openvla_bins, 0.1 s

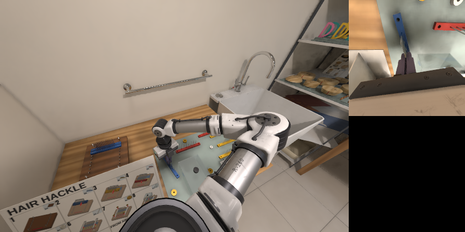R -30 241 625, 12 84 53, 80 -40 45, 2. Base. Camera 1418, 0 -75 -66

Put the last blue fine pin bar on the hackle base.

124 118 120 128 124 124 0 128 128 128
